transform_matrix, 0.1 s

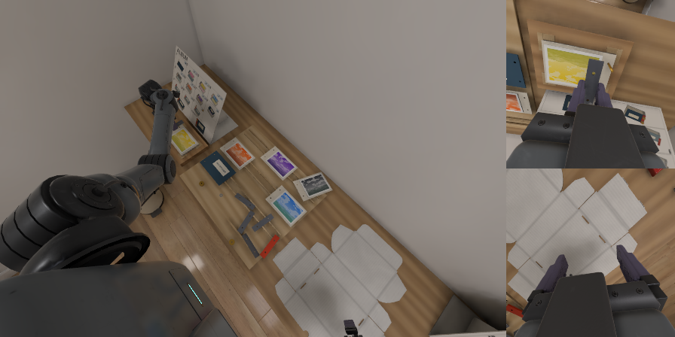R 252 -356 131, 27 -20 -94, -56 -83 2, 94. L 300 723 118, 0 -2 -100, 5 100 -2, 23. Base. Head 47 66. Camera 201 44 867, 28 30 -91, 73 -68 0
right matrix: 0.781 -0.564 0.268 0.252 -0.527 -0.826 -0.201 -0.356 0.335 0.015 -0.942 0.131; gripper: 0.094
left matrix: -0.999 0.046 -0.001 0.300 0.046 0.999 -0.015 0.723 0.001 -0.015 -1.000 0.118; gripper: 0.023
base: 0.000 0.000 0.000
head: 0.819 1.152

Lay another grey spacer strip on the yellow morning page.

right matrix: 0.781 -0.564 0.267 0.252 -0.527 -0.825 -0.202 -0.356 0.335 0.017 -0.942 0.131
left matrix: -0.999 0.046 -0.003 0.300 0.046 0.999 -0.002 0.752 0.003 -0.002 -1.000 0.110; gripper: 0.014
head: 0.818 1.152
